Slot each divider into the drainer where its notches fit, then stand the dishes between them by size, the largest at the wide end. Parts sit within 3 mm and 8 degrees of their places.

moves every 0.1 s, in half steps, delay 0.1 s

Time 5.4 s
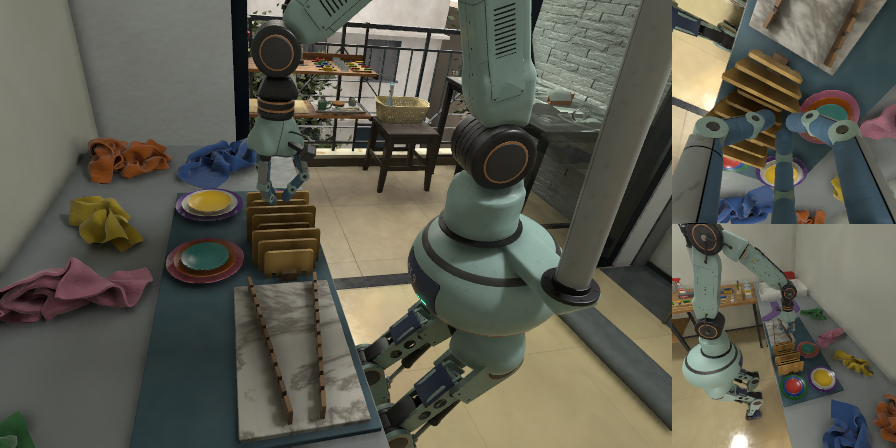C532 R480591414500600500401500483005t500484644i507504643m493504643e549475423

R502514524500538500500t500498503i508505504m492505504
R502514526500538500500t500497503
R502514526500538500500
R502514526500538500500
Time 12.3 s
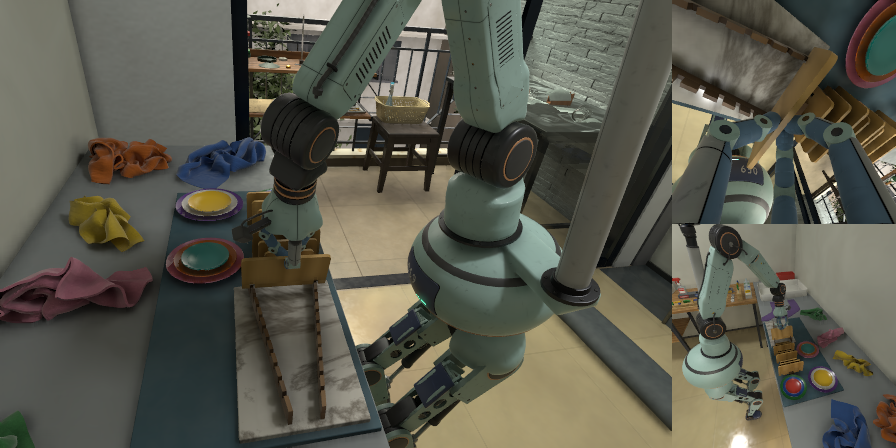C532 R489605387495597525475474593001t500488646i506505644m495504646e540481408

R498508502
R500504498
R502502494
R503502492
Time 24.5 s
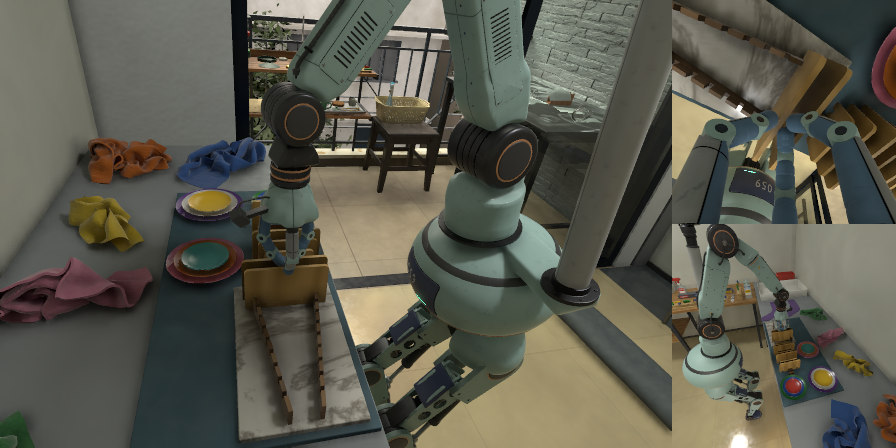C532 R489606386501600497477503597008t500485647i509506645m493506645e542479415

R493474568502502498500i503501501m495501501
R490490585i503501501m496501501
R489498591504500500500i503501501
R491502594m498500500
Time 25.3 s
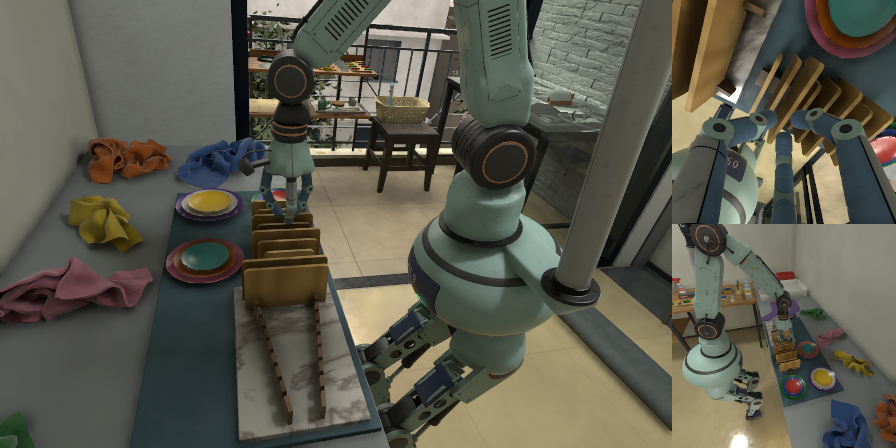C532 R485602419501600499478501598017t500483647i514508646m486508646e545476423

R500530500
hold
hold
hold
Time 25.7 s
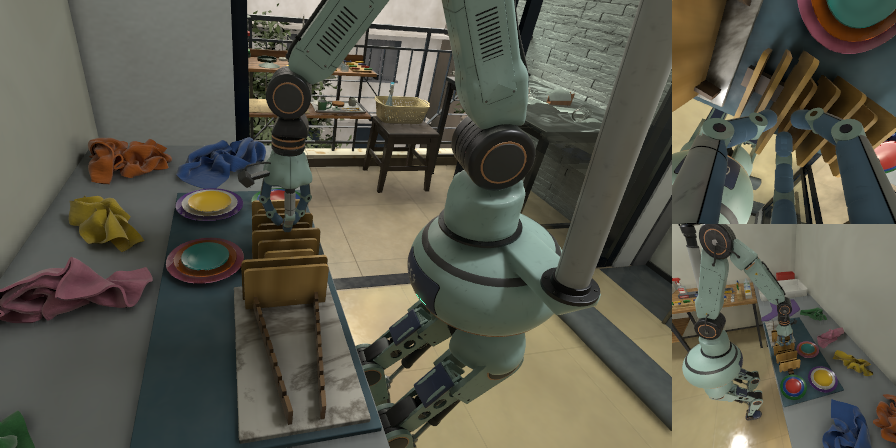C532 R485608421501600500478500598017t500483647i514508646m486508646e541478423

hold
hold
hold
R502510500
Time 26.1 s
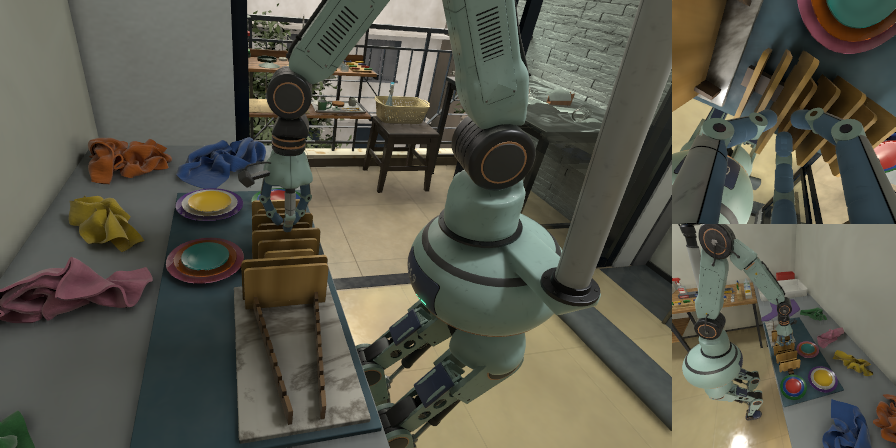C532 R485608421500600500478500598017t500483647i514508646m486508646e541478423

R502518500
R502522500
R500522500t500505500i496497500m504498500
R500516500
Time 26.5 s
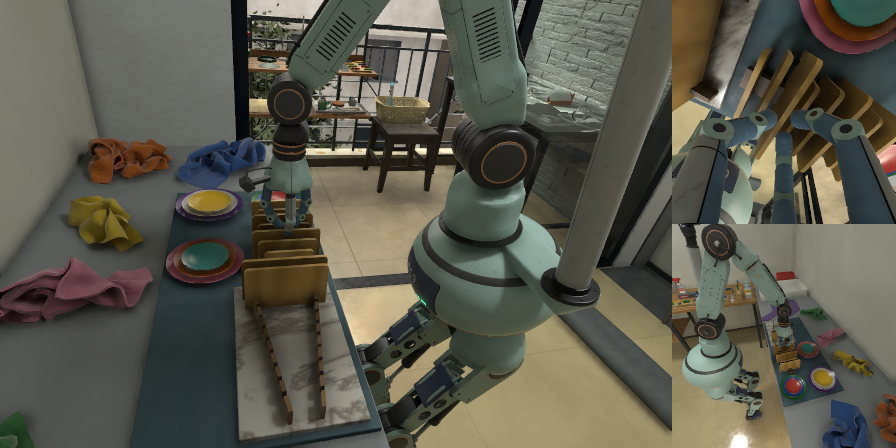C532 R485611421500600500478500598017t500483647i514508646m486508646e539479423

R500508500t500505500m504498500
Rt500500499m504497500
Ri501500500m504497500
Ri501500500m505497500
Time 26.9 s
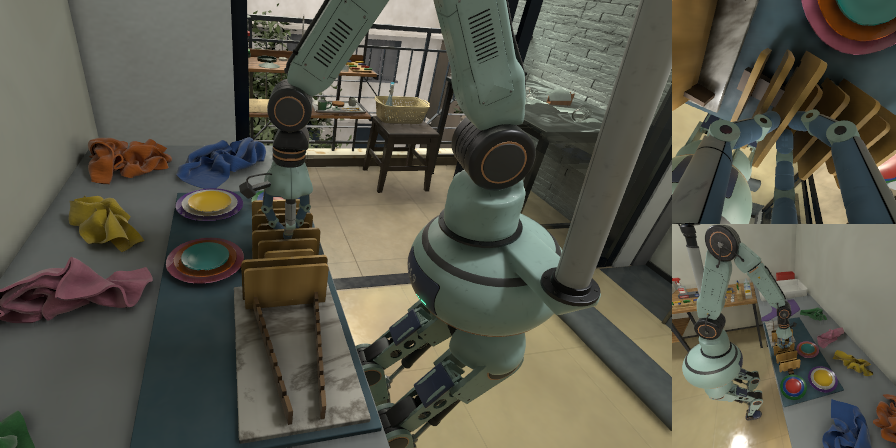C532 R485613421500600500478500598009t500487647i511507647m490507647e537480423

Rm505496500
Rt500503499i496498498m504497497
Rt500509496i488493493m510493492
R500498500t500515493i482490489m516489487
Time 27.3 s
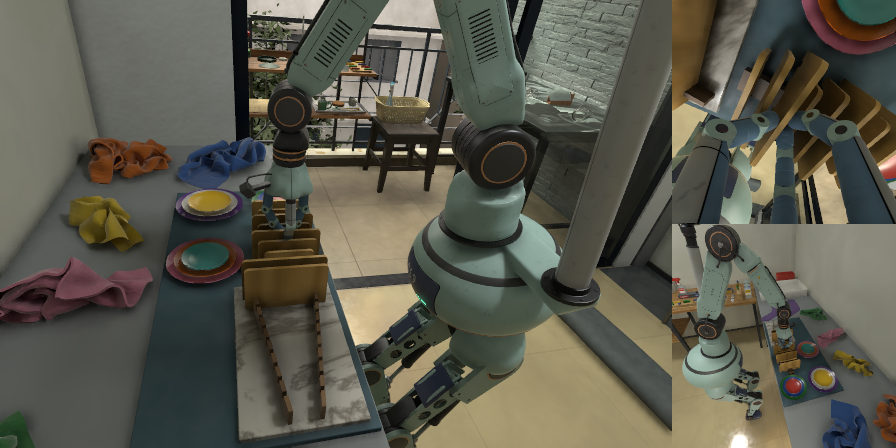C532 R485613421500600500478500598007t500486646i511506646m494505648e537480423

R500482500t500516491i482489488m516488487
R500460500
R500436496504498502500
R501416492506498502500t500515492
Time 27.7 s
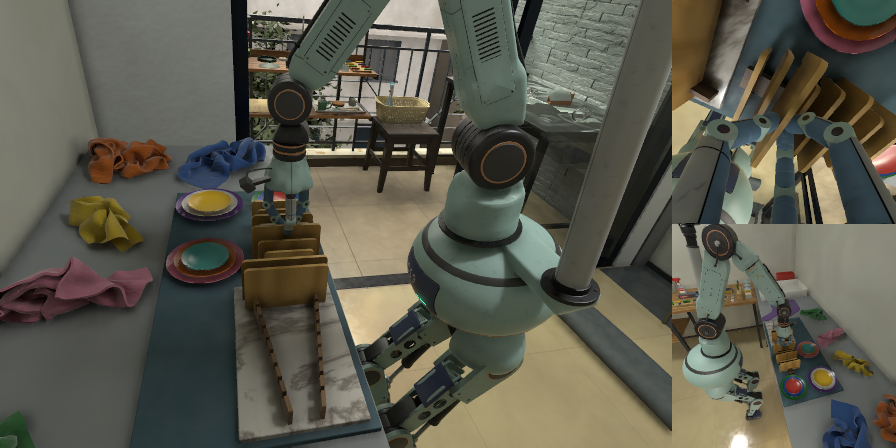C532 R485609421500600500478500598001t500488646i506504644m495504645e540478423

R501404484508500503500
R504404472512500501500
R506424444514500501500
R510448415516500503500
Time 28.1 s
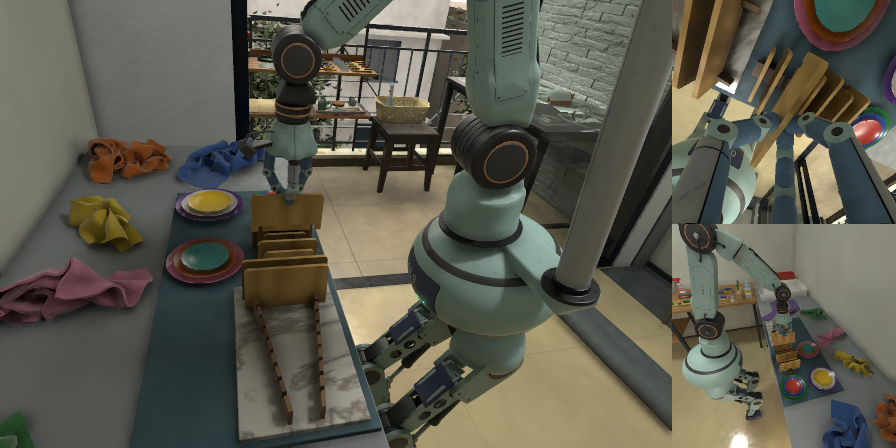C532 R486589417498600506477494597001t500488646i506504644m495504645e555473423

R513476399514498503500
R514494393512498501500
R512506391512500501500m515488489
R512516393512500503500
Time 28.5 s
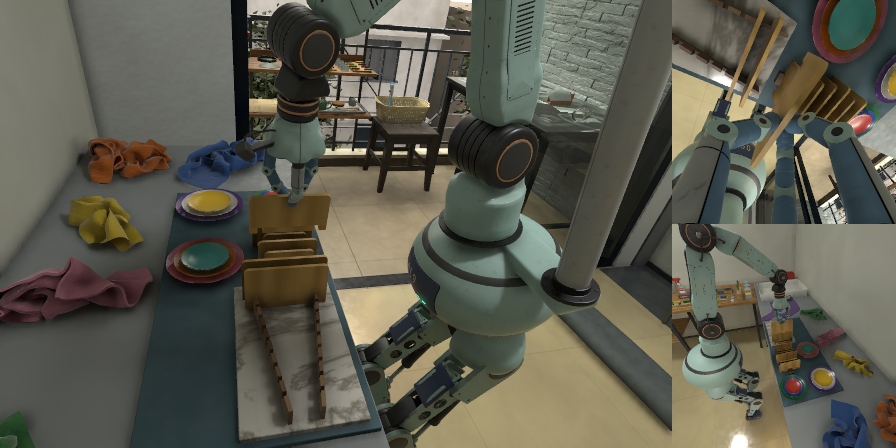C532 R489582397496598517477482596001t500488646i506504644m495504645e556473421

R513530401510500503500
R512544413508500501500
R506560448
R501572484500500500500
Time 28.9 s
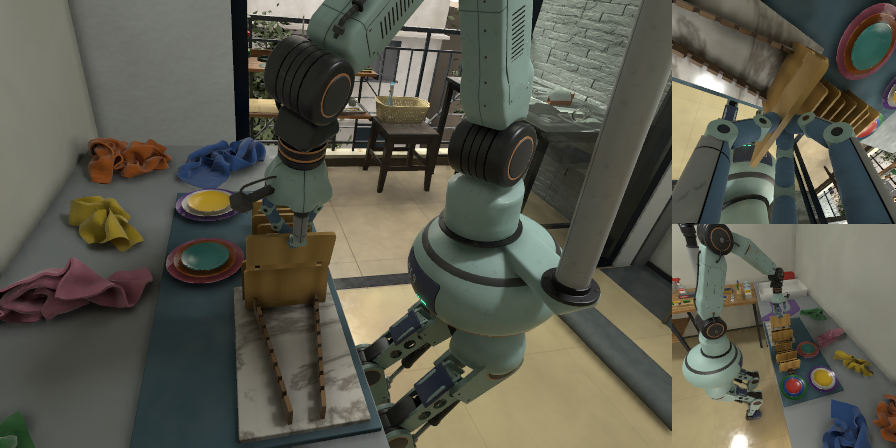C532 R492588375494596526477473594001t500488646i506504644m495504646e547478409

R502566504
R500548506t501516491m514487488
R500526504
hold
